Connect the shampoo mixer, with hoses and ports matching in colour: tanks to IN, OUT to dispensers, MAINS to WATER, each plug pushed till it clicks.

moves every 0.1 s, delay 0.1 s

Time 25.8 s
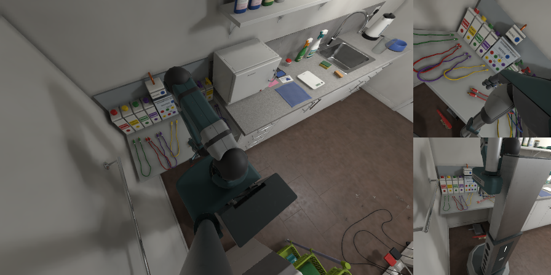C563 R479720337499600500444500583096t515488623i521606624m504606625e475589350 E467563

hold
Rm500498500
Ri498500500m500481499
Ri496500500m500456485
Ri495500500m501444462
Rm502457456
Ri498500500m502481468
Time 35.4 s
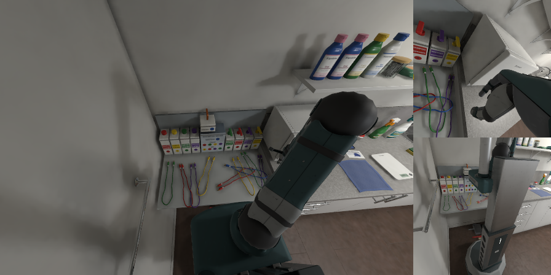C549 R611680360496600496564506576017t515524624i515569626m506544574e571549306 E490549

R500527500e502525502
R500528500e503525503
R500524500e501523502
R500521500e500521500
R500521500e500521500
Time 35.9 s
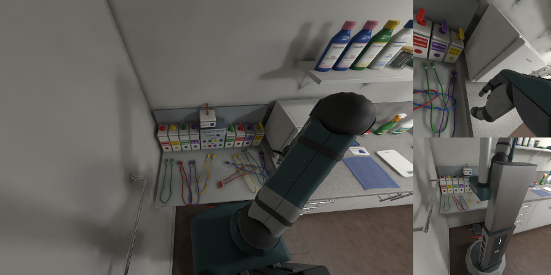C549 R611682360496600496564506576017t515524624i515569626m506544574e572549307 E490549

R500521500e500521500
R500521500e500521500
R500520500e500521499
R500521500e500521500
R500521500e500521500
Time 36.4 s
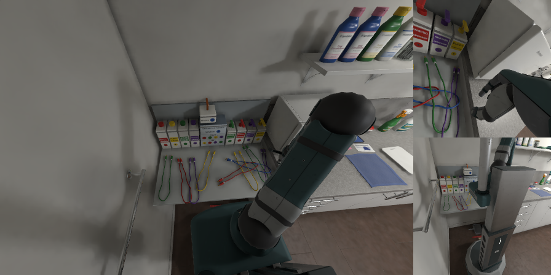C549 R611682360496600496564506576017t515524624i515569626m506544574e572548307 E490549

R500520500e499520499
R500520500e499521499
R500522500e500522500
R500522500e500522500
R500521500e500522500
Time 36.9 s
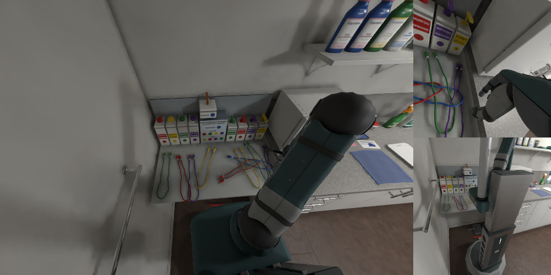C549 R611682360496600496564506576017t515524624i515569626m506544574e572548307 E490549

R500521500e500521500
R500521500e500521500
R500522500e500522500
R500522500e500522500
R500522500e500522500
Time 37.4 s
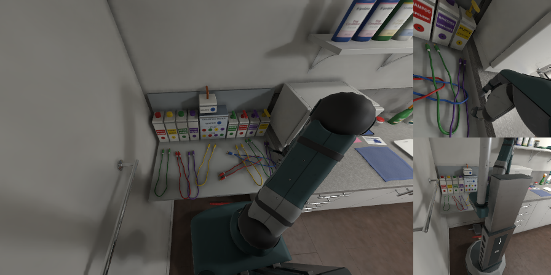C549 R611682360496600496564506576017t515524624i515569626m506544574e572548307 E490549

R500519500e499520498
R500514500e496517496
R500509500e497512496
hold
hold
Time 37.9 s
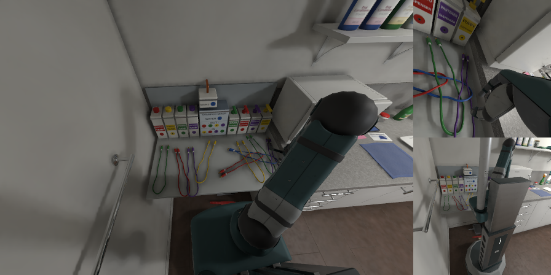C549 R611679361496600496564505576017t515524624i515569626m506544574e571548306 E490549

R500501500
hold
hold
R492495503500497499500
R483489508500494498500
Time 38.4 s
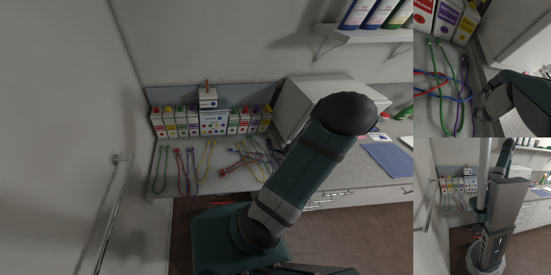C549 R611680361496600496564505577017t515524624i515569626m506544574e571548306 E490549

R470485516500487496500
R459486521500480493500
R453488524500476491500
R452489525500475490500
R451491525501474489500
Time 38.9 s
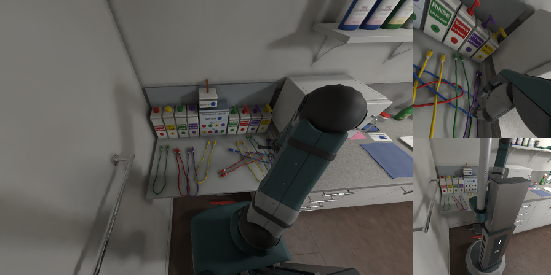C549 R594673369509600497538500592017t515524624i515569626m506544574e561544304 E490549

R450492525502474489500
R449493525502474488500
R449494525502474488500
R449494525503474488500
R449495525504475488500
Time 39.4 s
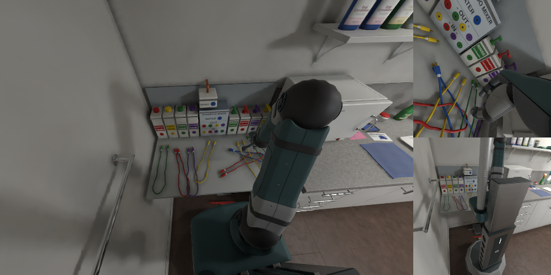C549 R570669382529595509492494599017t515524624i515569626m506544574e551543306 E490549

R449496524505475488500
R449496524505476488500
R450497524505477488500
R450498524506478488500
R450500524507479488500
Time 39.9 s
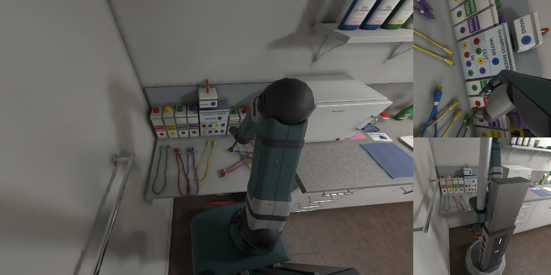C549 R546666395541586531450493586017t515524624i515569626m506544574e542544310 E490549

R451501524507480489500
R452503524506481490500
R454505524506483491500
R464508520504488494500
R477510514502494498500
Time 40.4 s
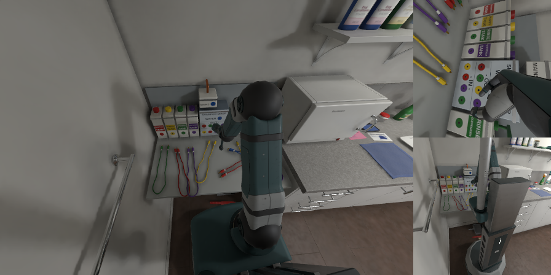C549 R523667408542573554423497564017t515524624i515569626m506544574e532550318 E490549

R489507507501498500500
hold
R498499500
hold
R499500500
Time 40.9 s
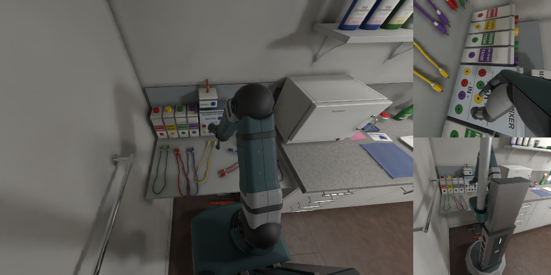C549 R518669410541572556421496562017t515524624i515569626m506544574e530553322 E490549

hold
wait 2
R500497500t501504499i500496499
R500495501t502514497i502486496m500500498
R499498502t501506499i501494499m500500499
R498503504t501515496i502486496m500500498
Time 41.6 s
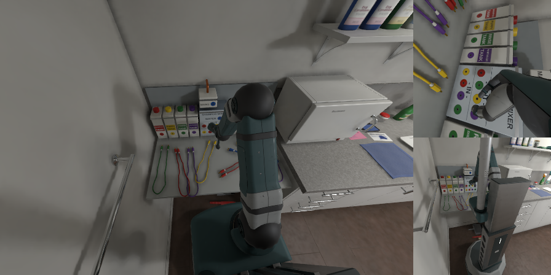C549 R518668411541572556421496562003t516533623i517560623m506544573e529553322 E490549

R497512506500499500500t499500501i499501501m500500501
R497519507t499493502i498507502
R497525506
R497527506m500500501
R497527506
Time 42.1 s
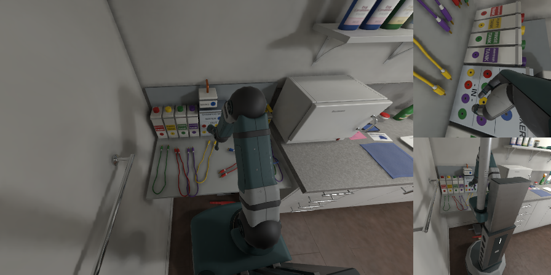C549 R517676413540572556421496561010t515529624i515565625m506544574e528558327 E490549

R497526505
R498519503
R499512500
R499505500
hold
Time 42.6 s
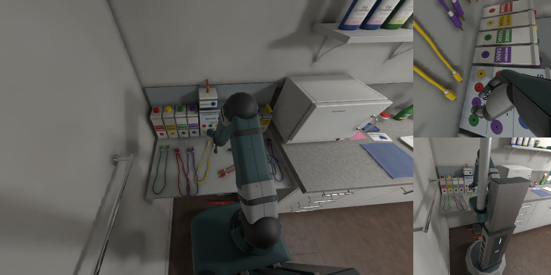C549 R516686415540572556421496561012t515527624i515566625m506544574e527566334 E490549

hold
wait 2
R500500499t500499500i500501500
R500501498
R500503496500499499500
R500506494
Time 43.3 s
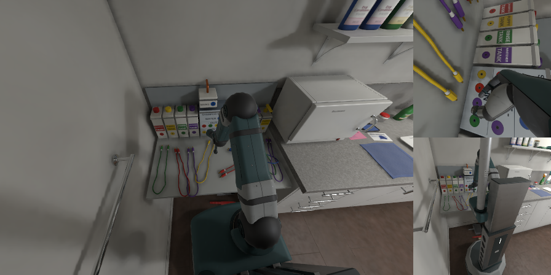C549 R516687415540572557421496561013t515527624i515566625m506544574e526567334 E490549

R499510491
R498513489
R498516488
R499518489500499500500
R499522491
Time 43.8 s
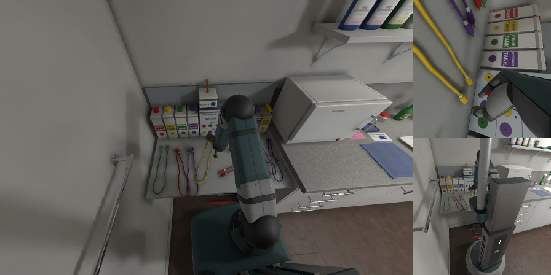C549 R515694409539572557420497559013t515527624i515567625m506544574e525571337 E490549

R499523493
R499518495
R499511498
R500505499
R500504500
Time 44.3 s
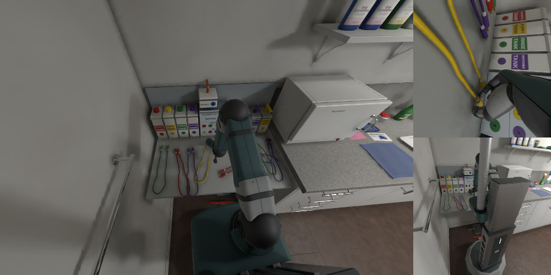C549 R515701408539572558419497559013t513527624i515567625m506544574e524576341 E490549

Rt503500500
Rt503504500i501495500
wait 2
Rt503504501i501494500
Ri501493500
Rt502505500
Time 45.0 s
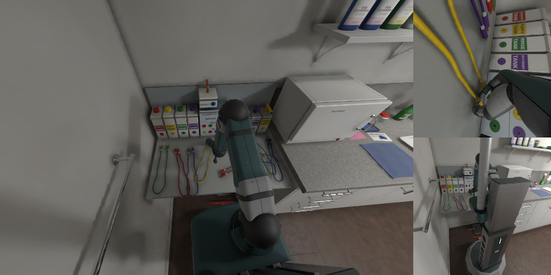C549 R515701408539572558419496559009t513530625i515565626m506544574e524576341 E490549

Rt502507500i501491499
Rt502507500i501490499
Rt502502500i501492499
Rt503512496i503484495m500500498
Rt504523490i505473488m500500497
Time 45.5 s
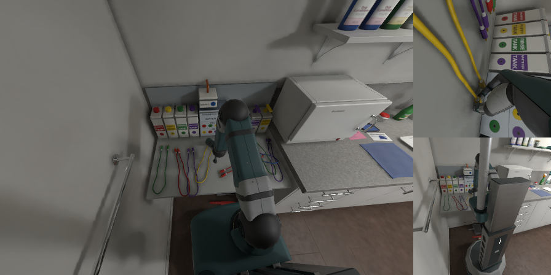C549 R514701408539571558419496559004t513533625i515562627m506544574e524576341 E490549

Rt505531485i507465482m500500497
Rt505529487m500500497
Ri507465483m500500497
Rm500500497
Rm500500497
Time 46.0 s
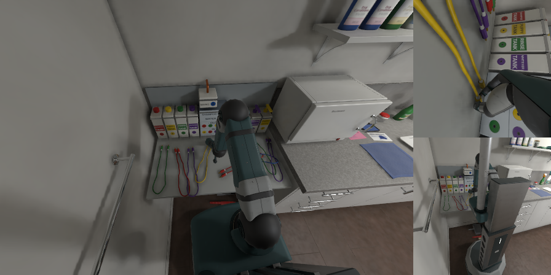C549 R514701408539571558419496559001t514537624i515561627m506544570e524576341 E490549

hold
Rt504528487m500500497
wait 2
R502502499t502515495i503481494
R502501499t500499500i500499500m500500501
R502500499t500498500i500502500
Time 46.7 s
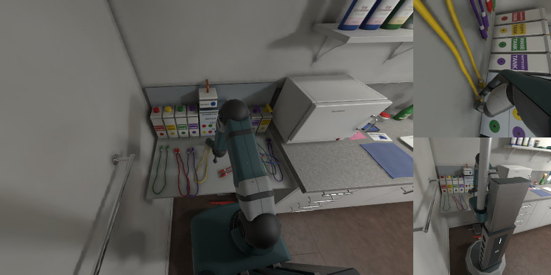C549 R514701408539572558419496559001t514537624i515562627m507544566e524576340 E490549

Rt500496500i500504499
Rt501494500i500506499m500500502
Rt501502500i501491498m500499507
Rt502508499i502484497m500499505
Rt502512498i502482496m500500499
